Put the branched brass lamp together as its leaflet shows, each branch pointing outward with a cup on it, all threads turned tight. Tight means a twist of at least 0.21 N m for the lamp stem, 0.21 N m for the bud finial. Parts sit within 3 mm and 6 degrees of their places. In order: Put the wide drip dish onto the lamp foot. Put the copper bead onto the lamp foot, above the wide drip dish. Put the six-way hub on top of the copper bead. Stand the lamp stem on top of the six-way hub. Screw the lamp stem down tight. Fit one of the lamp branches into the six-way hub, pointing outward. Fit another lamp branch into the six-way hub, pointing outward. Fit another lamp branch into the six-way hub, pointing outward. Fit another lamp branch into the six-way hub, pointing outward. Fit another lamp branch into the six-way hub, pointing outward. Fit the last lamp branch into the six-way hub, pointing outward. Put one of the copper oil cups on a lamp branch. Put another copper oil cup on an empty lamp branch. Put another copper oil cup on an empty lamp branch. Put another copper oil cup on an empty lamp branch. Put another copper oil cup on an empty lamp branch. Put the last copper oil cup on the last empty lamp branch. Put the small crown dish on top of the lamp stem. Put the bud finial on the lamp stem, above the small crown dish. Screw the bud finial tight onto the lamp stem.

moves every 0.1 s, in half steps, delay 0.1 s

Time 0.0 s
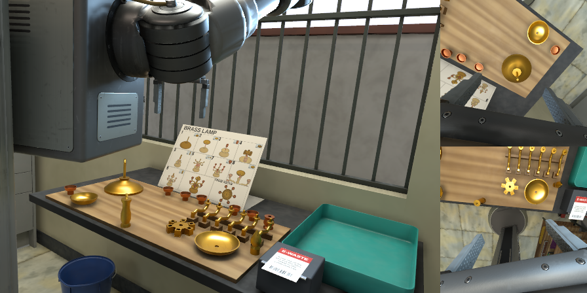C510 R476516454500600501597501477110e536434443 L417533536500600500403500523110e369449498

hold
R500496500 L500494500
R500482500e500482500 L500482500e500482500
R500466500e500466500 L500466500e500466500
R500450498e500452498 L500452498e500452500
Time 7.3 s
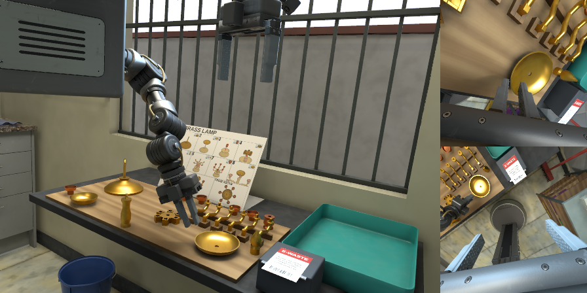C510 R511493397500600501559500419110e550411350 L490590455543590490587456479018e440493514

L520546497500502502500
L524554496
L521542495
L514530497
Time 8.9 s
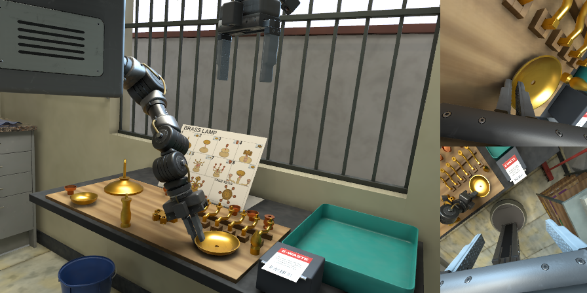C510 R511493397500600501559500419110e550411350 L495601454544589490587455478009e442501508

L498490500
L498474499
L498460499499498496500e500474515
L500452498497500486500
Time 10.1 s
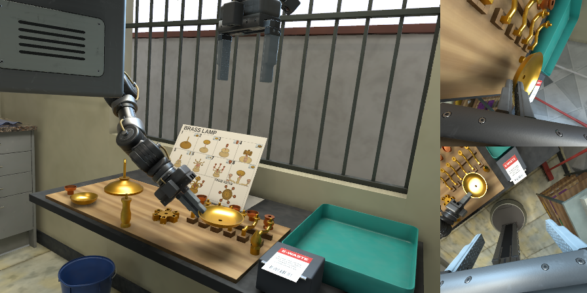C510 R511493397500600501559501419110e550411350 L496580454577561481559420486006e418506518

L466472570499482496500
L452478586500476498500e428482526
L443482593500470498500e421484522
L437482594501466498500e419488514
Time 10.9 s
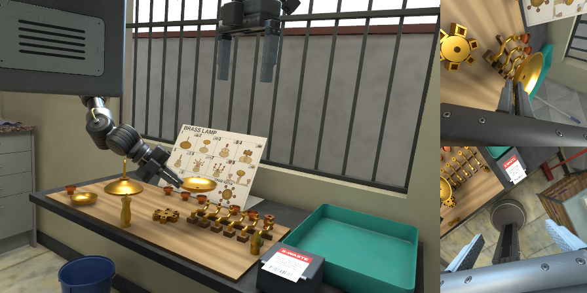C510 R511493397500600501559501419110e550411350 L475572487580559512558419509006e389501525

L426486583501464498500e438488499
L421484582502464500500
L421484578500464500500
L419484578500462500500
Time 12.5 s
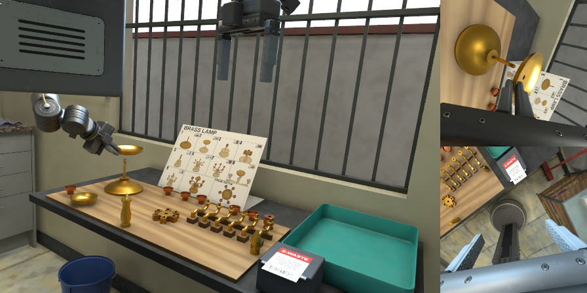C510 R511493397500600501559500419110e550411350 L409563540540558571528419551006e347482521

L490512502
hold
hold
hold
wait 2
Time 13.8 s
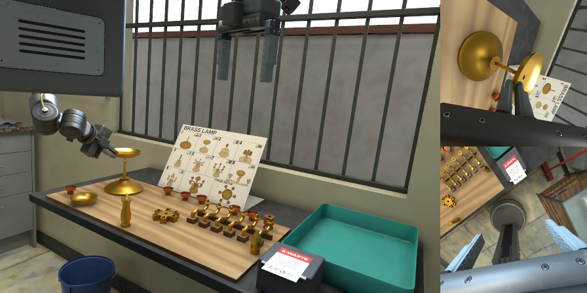C510 R511493397500600501559500419110e550411350 L407567541539558572528418550006e347483521

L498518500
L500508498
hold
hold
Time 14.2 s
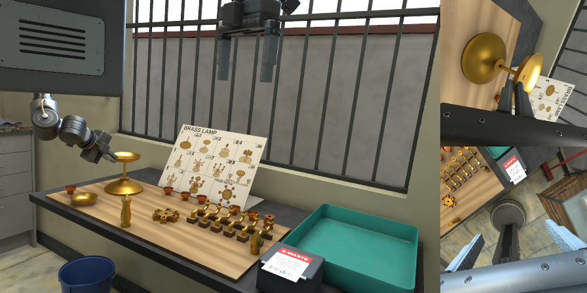C510 R511493397500600501559500419110e550411350 L407571541539558572528418550006e348486520

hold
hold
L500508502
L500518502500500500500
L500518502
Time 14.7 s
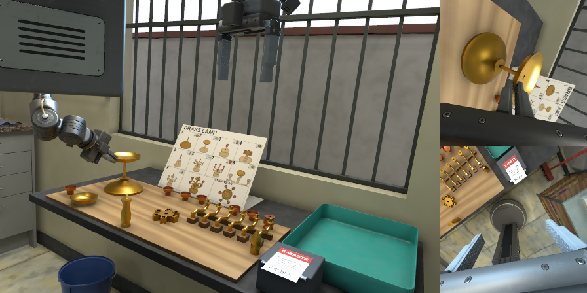C510 R511493397500600501559500419110e550411350 L407571541539558572528418550006e349487520

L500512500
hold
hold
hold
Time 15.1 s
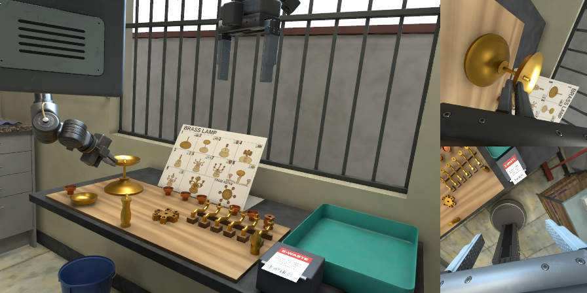C510 R511493397500600501559500419110e550411350 L407574541539558571528419551006e349488520

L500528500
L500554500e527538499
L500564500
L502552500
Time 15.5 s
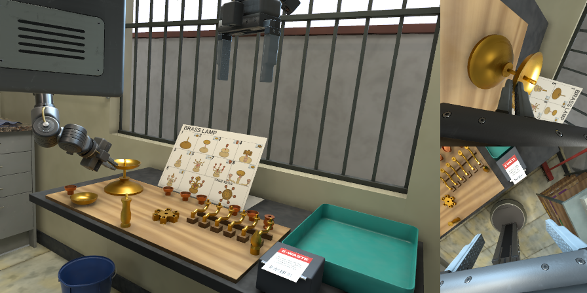C510 R511493397500600501559500419110e550411350 L407580541539558572528418551006e352492520

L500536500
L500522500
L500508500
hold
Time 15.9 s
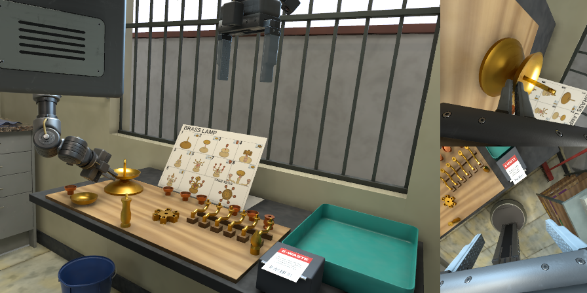C510 R511493397500600501559500419110e550411350 L407588541539558571528419551006e355498519

hold
hold
L500502500500500500514
hold
hold
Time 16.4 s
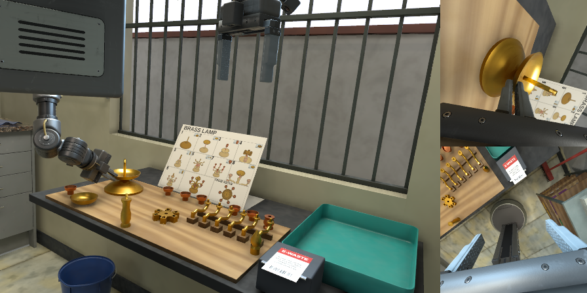C510 R511493397500600501559500419110e550411350 L407588541539558572528418551012e355498519

hold
L499494494
L492486484
L485478473
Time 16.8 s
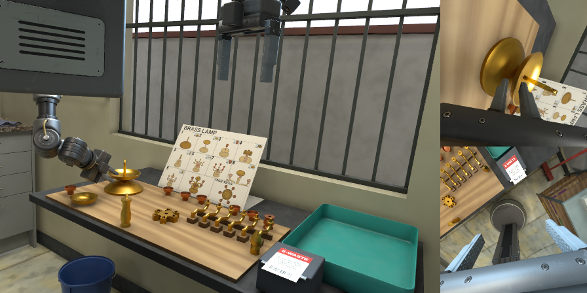C510 R511493397500600501559500419110e550411350 L407588541539558572528418551020e355498519

L481472464e472498486
L484466471e466492486
L490458484e465482490
L497456497500500500500e472476497
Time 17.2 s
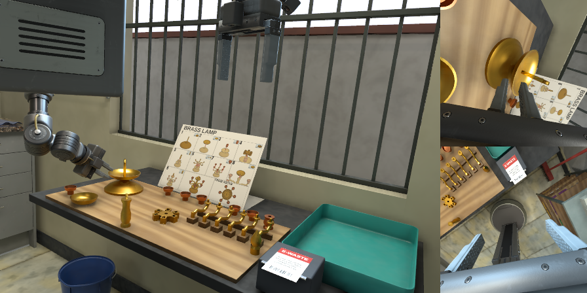C510 R511493397500600501559500419110e550411350 L404582535539558572528419551020e351497517

L500464500e479478499
L502478501e487486499
hold
L500498500
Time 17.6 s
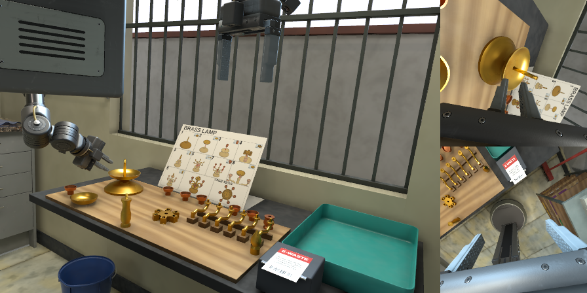C510 R511493397500600501559500419110e550411350 L404576535539558571528419551020e346493516

hold
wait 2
B500500499
B500500491
B500500476
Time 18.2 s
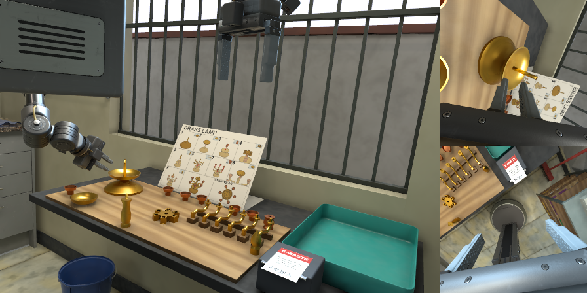C510 R511493397500600501559500419110e550411350 L404576535539558571528419551020e346493516

R501500498 L504498499 B500500459
B500500445
L505498497 B500500434
R501500496 B500500429
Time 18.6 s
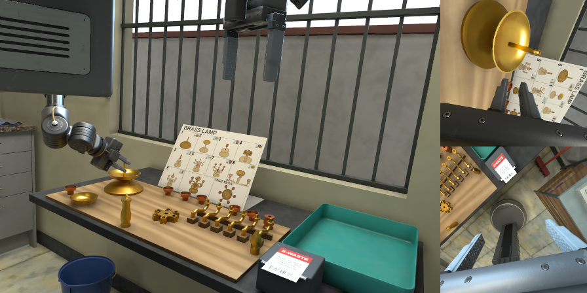C510 R512493385500600500548500412110e546411337 L424576535548558566534419547020e361493523

B500500430
L500500500 B500500434
B500500443
L498500500 B500500458
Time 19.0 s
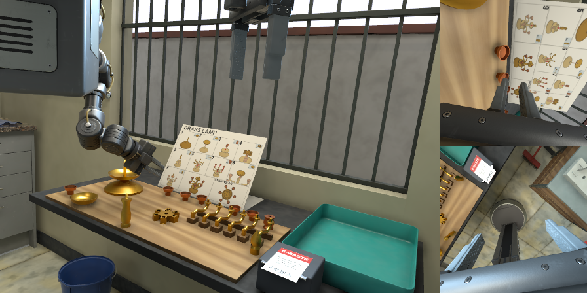C510 R512493365500600501530501405110e535411311 L456576530560558555543419539020e391493531

R500500502 B500500474
L497500503
R499500504 L495500503
hold
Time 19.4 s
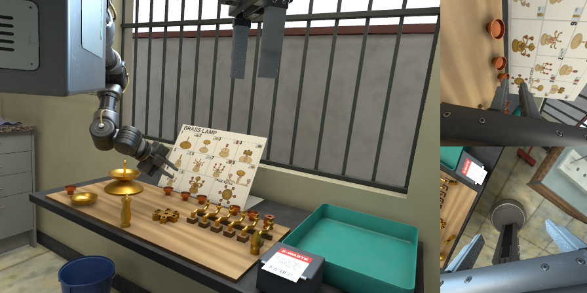C510 R511493358500600501523501403110e529411301 L465576527563558551546419536020e405493532

hold
hold
L501500498
hold
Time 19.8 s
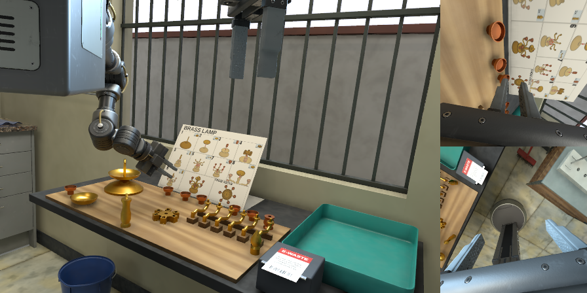C510 R511493359500600501524500403110e529411301 L465576528563558551546419536020e404493532

hold
hold
L521494501497506503534
L545488499494512508500
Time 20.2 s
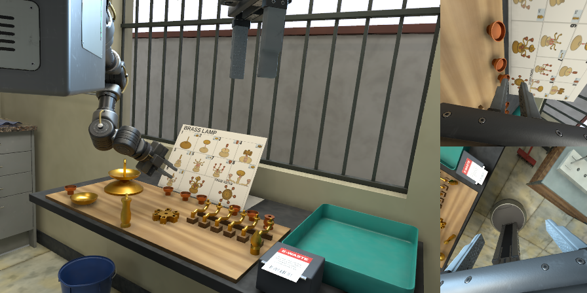C510 R511493359500600501524500403110e529411301 L465576527563558551546419536020e404493532

L573490496489520515500
L592500489486526520500
L599506483485530524500
L603510476486532526500
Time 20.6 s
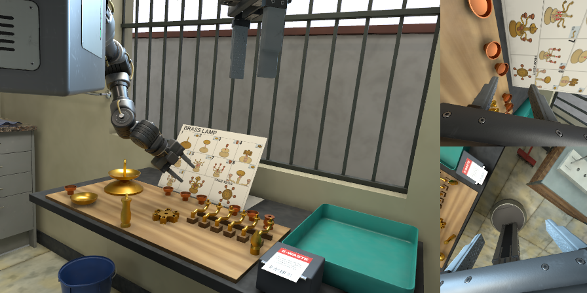C510 R511493359500600501524500403110e529411301 L480575526563568537559426534054e406483536

L604512472485536531500e562486507
L612514462486540534500e593500501
L624514452487544540500e628512493
L630514443490546544500
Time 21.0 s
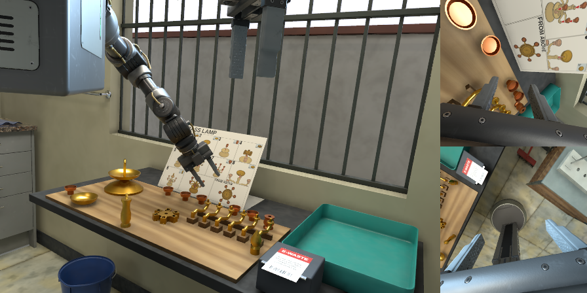C510 R510493359501600501524500403110e529411301 L502578519555582516579443522054e418480538

L633514438493546545500
L625514430497546546500
L619512425501548545500
L605512424505546544500
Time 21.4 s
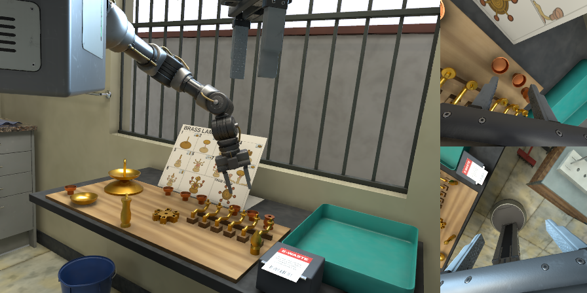C510 R511493359500600500524500403110e529411301 L528581507529596498595470495054e451484530

L589512428508544539500
L568514435508536533500e645496363
L552518446508526523500e609498374
L532522463507516513500
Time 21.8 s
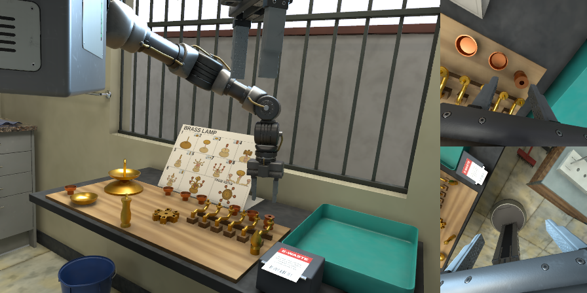C510 R511493359500600501524500403110e529411301 L544583493504600498595496468054e486485505

L517524479
L505518495
L500508500500500500500
L498502500
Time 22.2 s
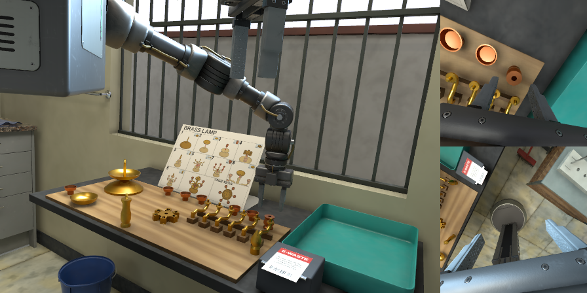C510 R511493359500600501524500403110e529411301 L548587489500600500593500464054e495487491

hold
hold
hold
hold
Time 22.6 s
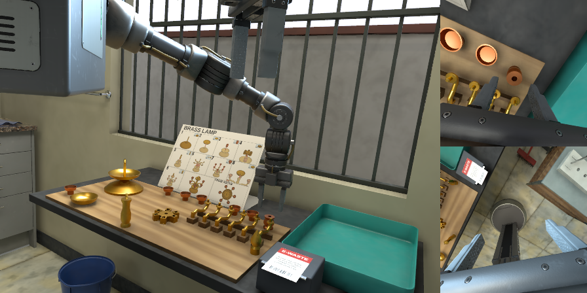C510 R511493359500600501524501403110e529411301 L548587489500600500593500464054e495487491

L499502502
hold
hold
hold
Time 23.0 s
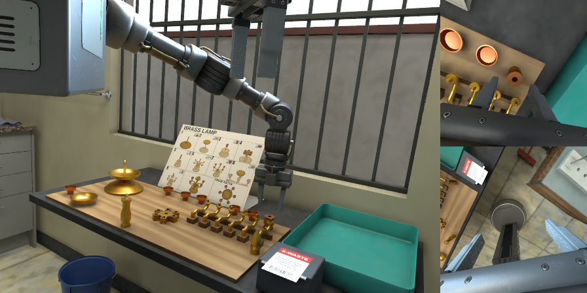C510 R511493359500600501524500403110e529411301 L547587489500600500593500464054e495487491

L501522498
L503542497
L501550498
L504540499
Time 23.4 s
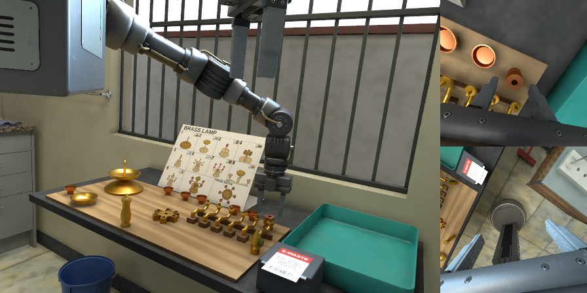C510 R511493359500600501524500403110e529411301 L548593489500600500593500464054e496490488

L500530500
L500518500
hold
L500502502
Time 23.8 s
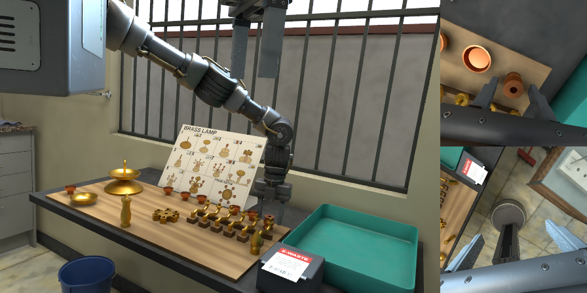C510 R511493359500600501524500403110e529411301 L548598489500600500593500463054e497495481

hold
L500500500
hold
hold
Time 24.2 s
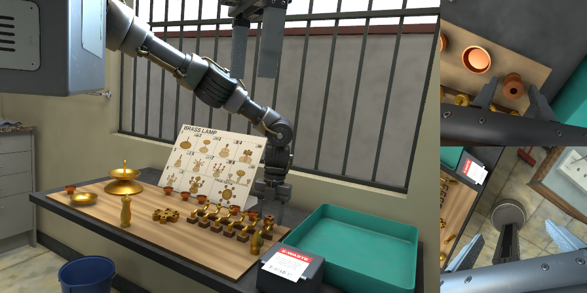C510 R511493359500600501524500403110e529411301 L548598489500600500593500463054e497496481

L500500500500500500460
L500500500500500500460
L500500500500500500460
hold
hold
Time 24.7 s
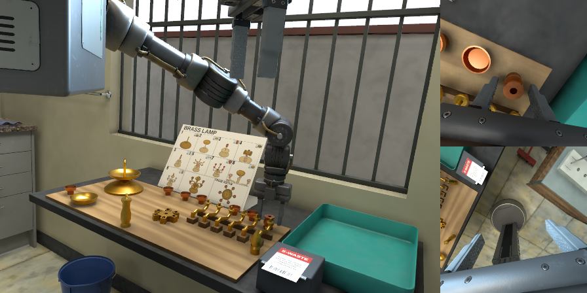C510 R511493359500600501524500403110e529411301 L548598489500600500593500464054e497496480

hold
L500498500500500500460
L500500500500500500469
hold
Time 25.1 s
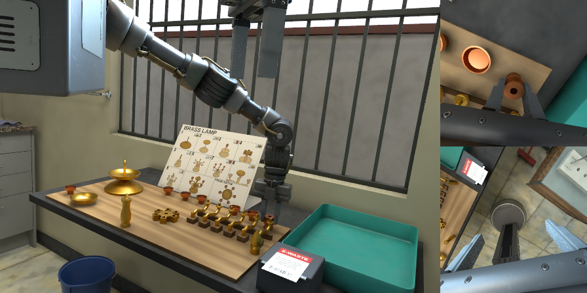C510 R511493359500600501524500403110e529411301 L548598489500600500593500464030e497496480

hold
L500490500
L500474500
L491458504
L472448511
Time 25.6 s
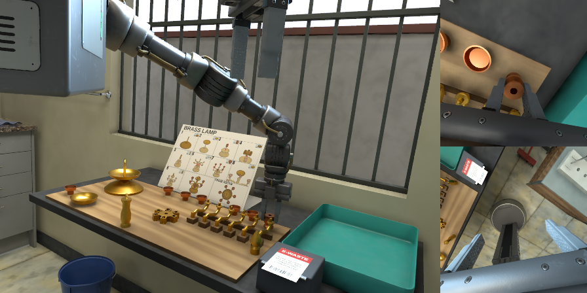C510 R511493359500600501524501403110e529411301 L548596489500600500593500464030e496494483

L445442526
L413442540
L389448551
L376454556e395460615
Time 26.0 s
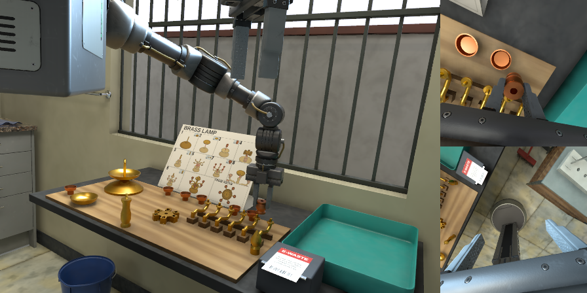C510 R511493359500600501524501403110e529411301 L538586494500600501593500463030e487485504

L371458559e389460602
L370462557
L370466557
L370468557
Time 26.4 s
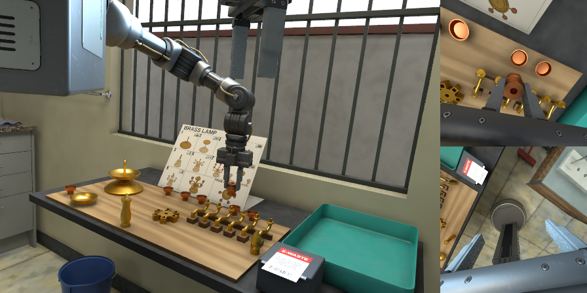C510 R511493359500600501524500403110e529411301 L514577505501600501593499464030e464478525

L367468560
L367470560
L369470560
L371472559
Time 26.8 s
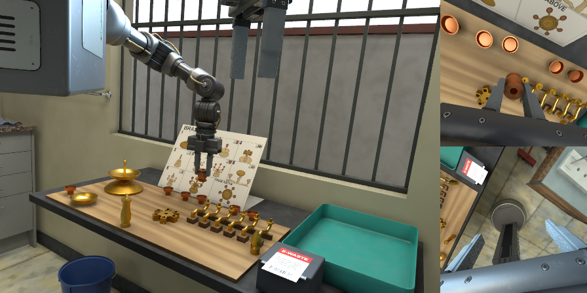C510 R511493359500600501524501403110e529411301 L488571517501600500593500463030e438472537

L372472557
L372472557
L371472559
L369472560
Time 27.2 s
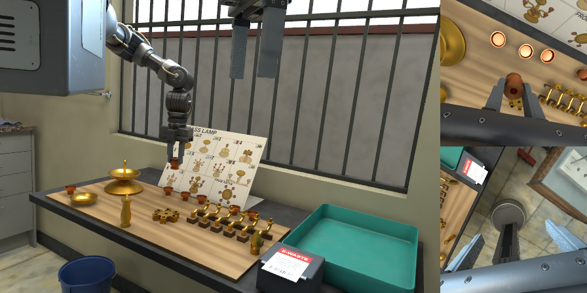C510 R511493359500600501524500403110e529411301 L462565529500600500593500464030e411465540

L371474559
L374476558e385468467
L380480555e398474464
L390484548e415478464
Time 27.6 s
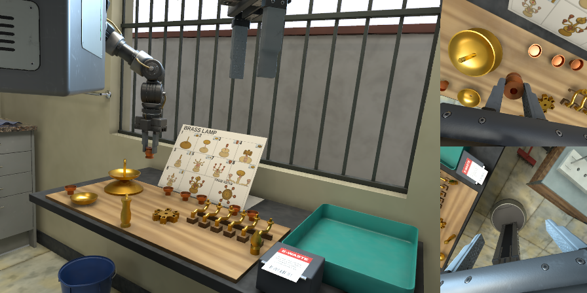C510 R510493359500600501524500403110e529411301 L436560542500600500593500463030e386457535

L409490541e441482471
L424498534
L449506525
L467514515
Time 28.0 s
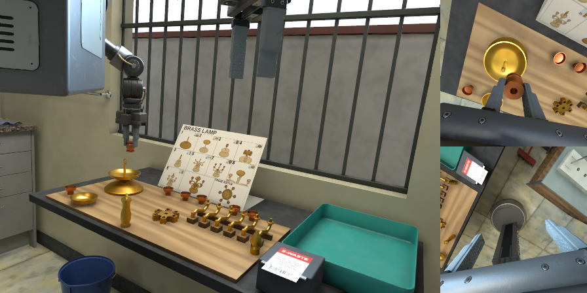C510 R510493359500600501524500403110e529411301 L417559550500600500593500463030e372453529

L487514507
L496506501
hold
hold
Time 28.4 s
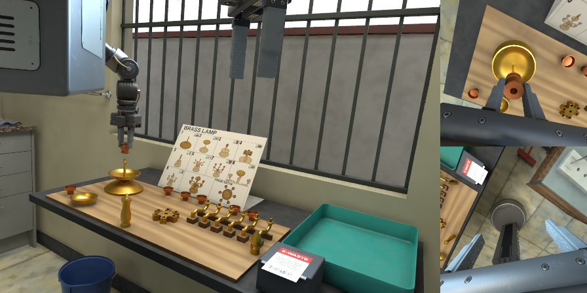C510 R511493359500600501524500403110e529411301 L413561553500600500593500463030e371453528

hold
hold
L502512500
L501524498
L501530498
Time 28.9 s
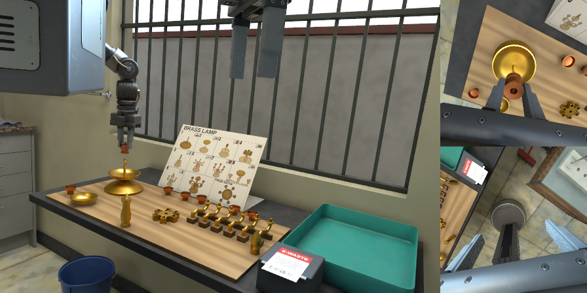C510 R511493359500600501524500403110e529411301 L413562552500600500593500464030e372453529

L500530498
L500530498
L500528500
L500522500
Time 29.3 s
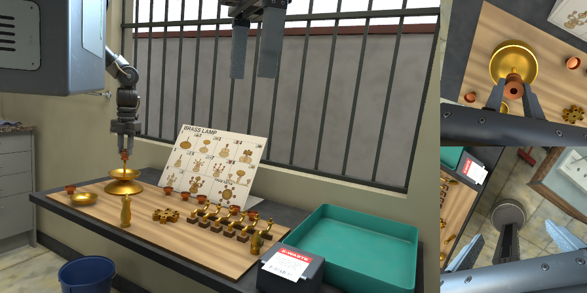C510 R511493359500600501524500403110e529411301 L413568552500600500593500464030e375455530

L502514500
L500506498
hold
hold
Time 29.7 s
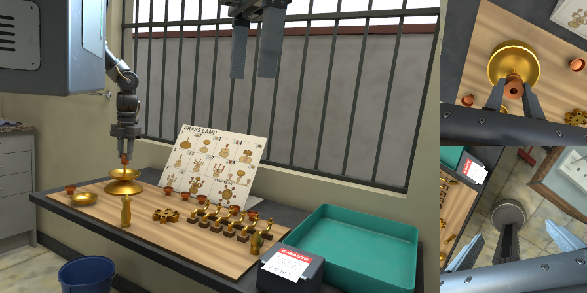C510 R511493359500600501524500403110e529411301 L413572552500600500593500464030e378456532

hold
hold
L500524500
L500550500
L500560500
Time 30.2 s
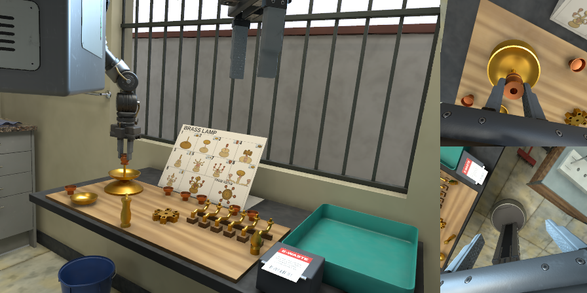C510 R511493359500600501524500403110e529411301 L413573552500600500593500464030e378456532

L500548502
L500532500
L500520498
L500508498
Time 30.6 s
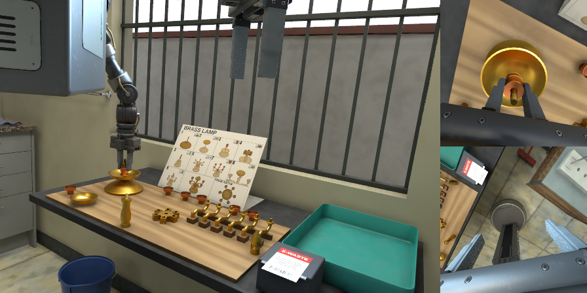C510 R511493359500600501524500403110e529411301 L413584552500600500593500464030e387460535

hold
L500500500
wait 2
L500500500500500500540
L500500500500500500540
L500500500500500500540
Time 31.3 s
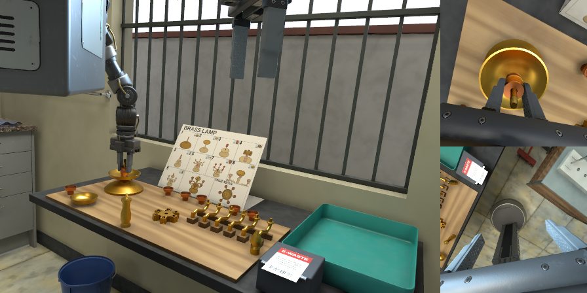C510 R511493359500600501524500403110e529411301 L413585552500600500593500464030e388460536

L500500500500500500540
L500500500500500500540
L500500500500500500540
L500500498500500500530
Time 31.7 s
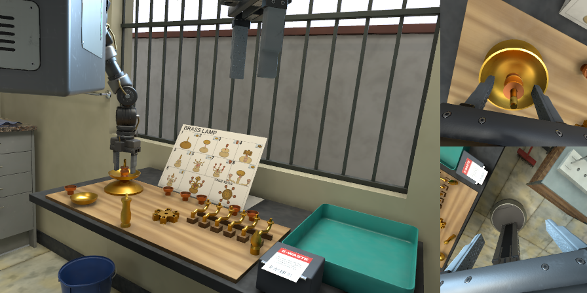C510 R511493359500600501524500403110e529411301 L413585552500600500593500464074e388460536

hold
hold
hold
L500492500
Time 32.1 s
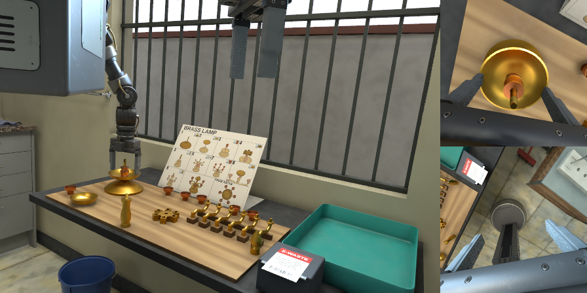C510 R511493359500600501524500403110e529411301 L413585552500600500593500463104e388460536

L500476500
L500458500
L500446500
L503450487
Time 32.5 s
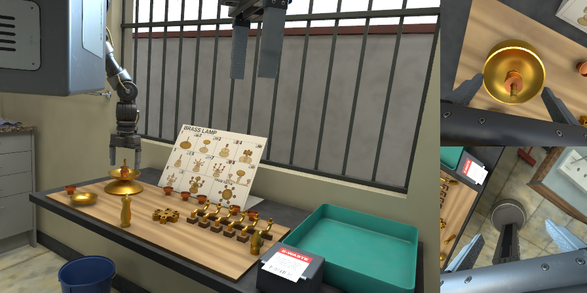C510 R511493359500600500524500403110e529411301 L413580552500600500593500463104e384458534

L509466461500502500500
L521488429500504500500
L537506400500506500500
L557516383500508500500
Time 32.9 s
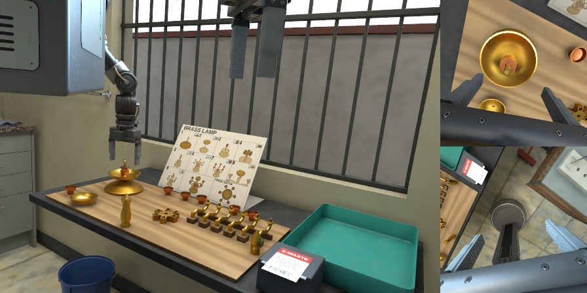C510 R510493359500600501524500403110e529411301 L416574543500600500592500462104e378455532

L572522375500510500500
L585524378498510500500
L591524384498510500500
L600524390500512500500
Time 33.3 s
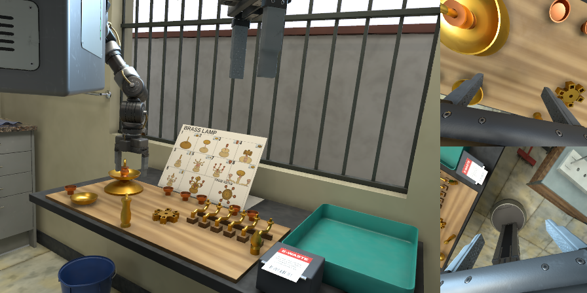C510 R511493359500600501524500403110e529411301 L430578518500600500590500456104e390460536

L606524397500512500500
L607524409500510500500e655558502
L601522425498510500500
L589522445500508500500
